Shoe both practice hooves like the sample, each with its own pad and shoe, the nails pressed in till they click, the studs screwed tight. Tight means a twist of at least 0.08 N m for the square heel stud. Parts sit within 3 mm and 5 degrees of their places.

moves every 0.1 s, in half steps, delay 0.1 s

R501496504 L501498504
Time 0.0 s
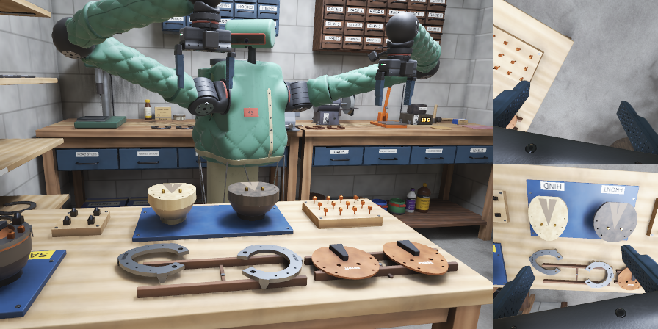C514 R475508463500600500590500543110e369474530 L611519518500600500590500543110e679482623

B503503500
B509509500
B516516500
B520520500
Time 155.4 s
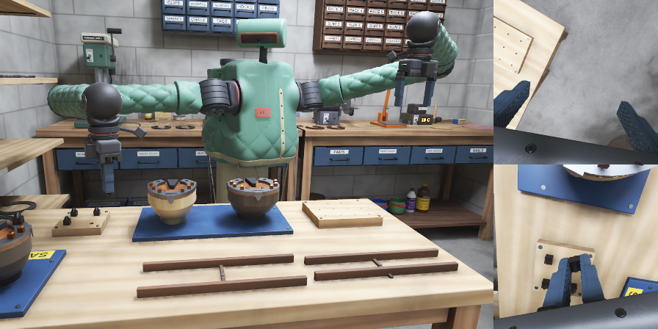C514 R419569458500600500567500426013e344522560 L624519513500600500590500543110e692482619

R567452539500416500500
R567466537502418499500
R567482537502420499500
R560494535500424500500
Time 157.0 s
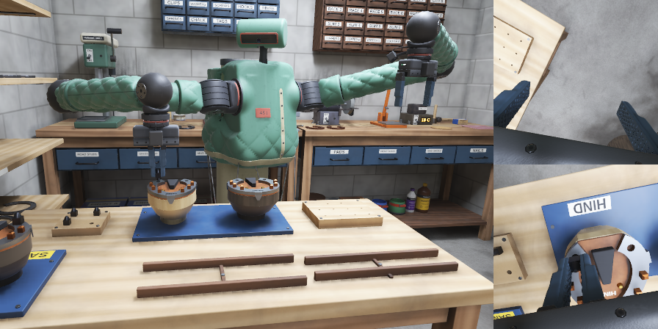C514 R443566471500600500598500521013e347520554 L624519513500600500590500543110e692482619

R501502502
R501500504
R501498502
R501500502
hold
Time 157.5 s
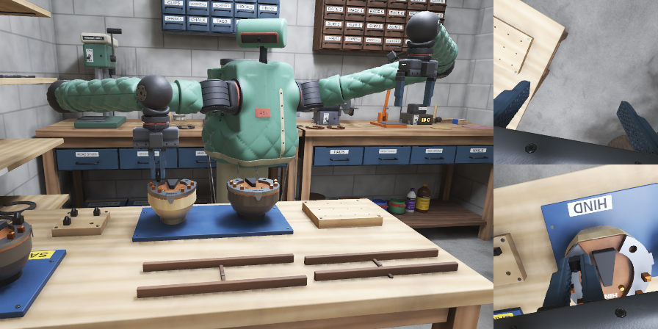C514 R443567471500600500598500521013e347520554 L624519514500600500590500543110e692482619

hold
R501496502
R501494502
R501492504
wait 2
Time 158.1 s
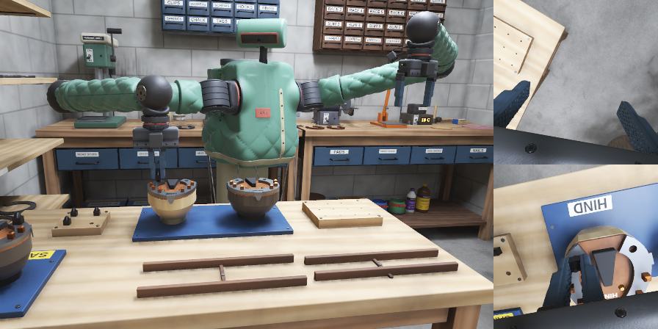C514 R443567471500600500598500521013e347520554 L624519513500600500590500543110e692482619

R501496504
hold
hold
hold
R501496502500500500510
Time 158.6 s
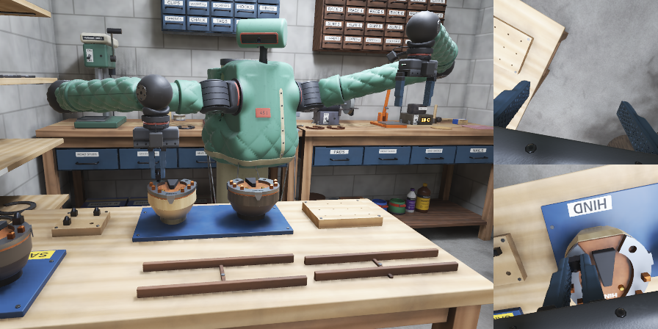C514 R443567471500600500598500521013e347520554 L624519513500600500590500543110e692482619

R501496502500500500503
R501496502500514500500
R501494504501548502500
R501494504501580502500
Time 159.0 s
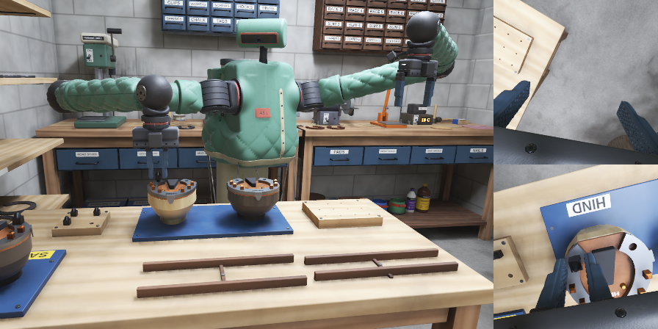C514 R443567471500600500599500512023e347520554 L624519513500600500590500543110e692482619

R501494502498598501500
R499496502498608501500
R499498504500612500500
R501498504500610500500
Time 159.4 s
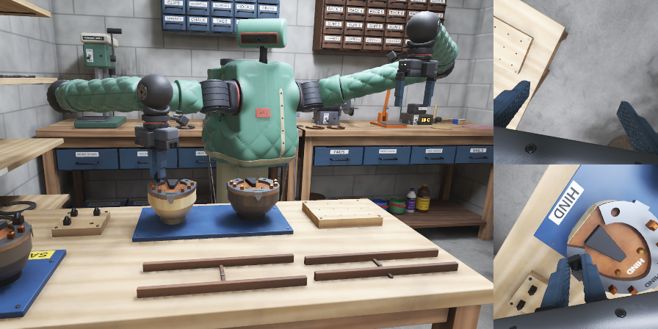C514 R443566471499600500581500442016e347520554 L624519513500600500590500543110e692482619

R501496504500612500500
R501496504500612500500
R499496504500610500500
R501496504500612500500
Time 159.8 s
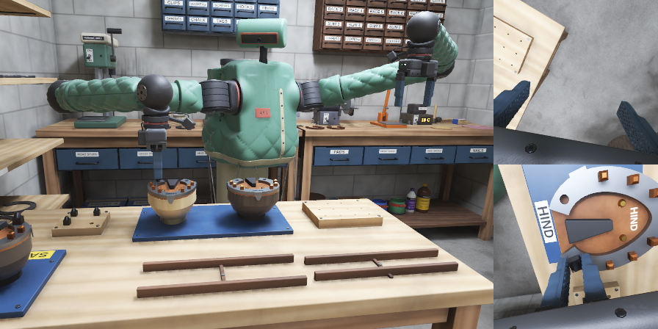C514 R443566471500600500501500400016e347520554 L624519513500600500590500543110e692482619

R501496504500610500500
R501498504500612500500
R501496504500610500500
R503496503500612500500
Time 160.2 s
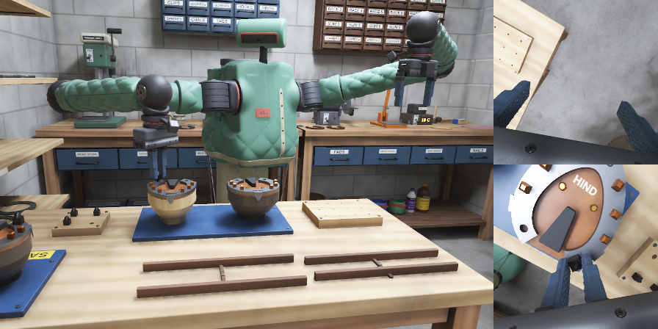C514 R443566471500600501427501432016e347520554 L624519513500600500590500543110e692482619

R502496501500612500500
R502496501500612500500
R501498502501610502500
R501498502501612502500
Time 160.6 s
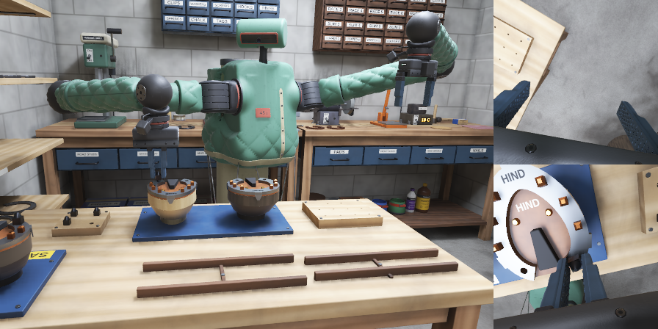C514 R443566471500600500400500509016e347520554 L624519513500600500590500543110e692482619

R501498502500610500500
R502496501500610500500
R501496502500612500500
R501496502498606501500
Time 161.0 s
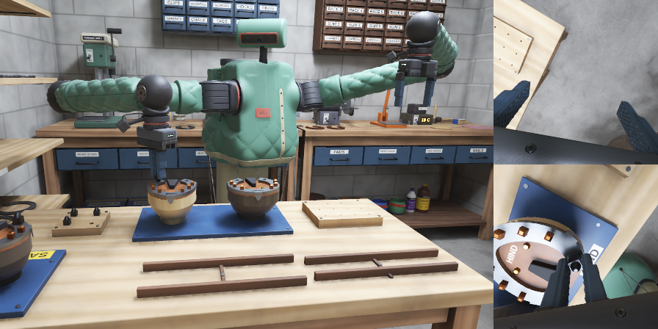C514 R443567471501600500439500579016e347520554 L624519513500600500590500543110e692482619

R501496502498588501500
R501496502500562500500
R502496501500532500500
R502496501500508500500
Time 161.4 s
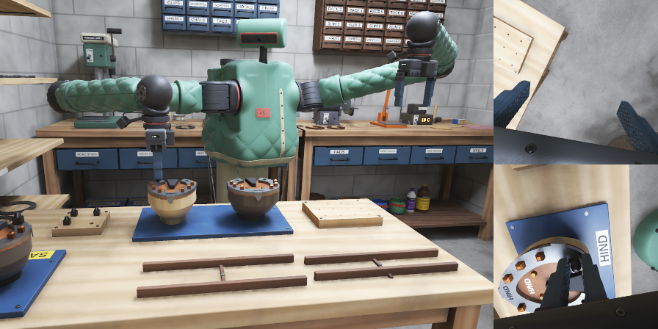C514 R443567471500600500482500598016e347520554 L624519513500600500590500543110e692482619

hold
hold
R501496502500500500512
hold
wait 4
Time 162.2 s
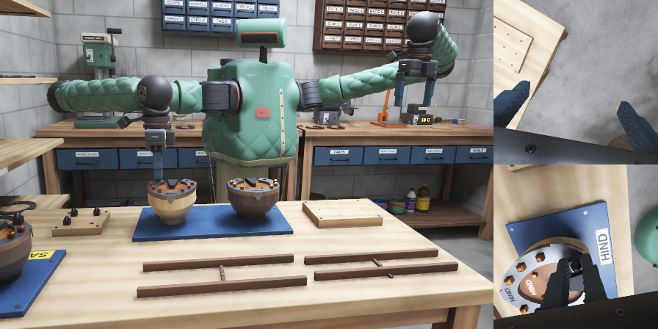C514 R443567471500600500483500599016e347520554 L624519513500600500590500543110e692482619

hold
hold
R501496504500486500500
R501496504500452500500
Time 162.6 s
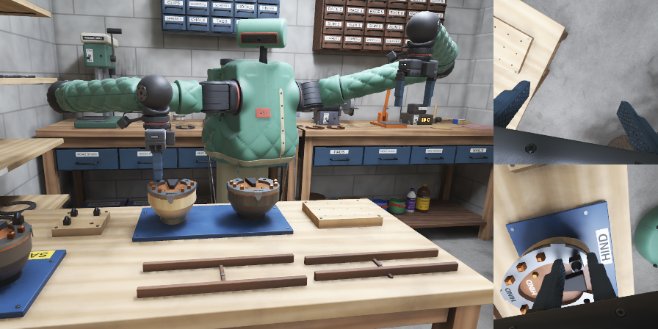C514 R443567471500600500482500598028e347520554 L624519513500600500590500543110e692482619

R501496504498422501500
R501496502498402501500
R499496502500392500500
R501496502500392500500
